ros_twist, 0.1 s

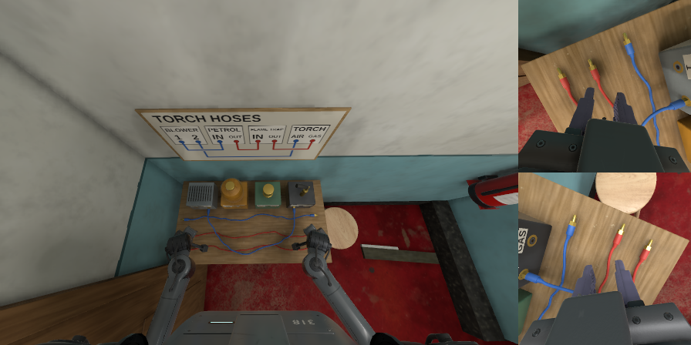R 244 -256 887, 17 -22 -96, -84 -55 -3, 32. L 236 331 887, 17 23 -96, 85 -53 3, 32. Base. Head 0 69. Camera 216 0 1757, 36 0 -93, 0 -100 0

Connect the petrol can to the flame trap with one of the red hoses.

right_twist: {linear: {x: -0.117, y: -0.077, z: -0.036}, angular: {x: -0.06, y: 0.03, z: -0.98}}
right_gripper: {position: 0.032}
left_twist: {linear: {x: -0.116, y: 0.074, z: -0.038}, angular: {x: 0.02, y: 0.03, z: 0.99}}
left_gripper: {position: 0.032}
cmd_vel: {linear: {x: 0.000, y: 0.000}, angular: {z: 0.00}}
head: {pan: 0.00, tilt: 0.00}
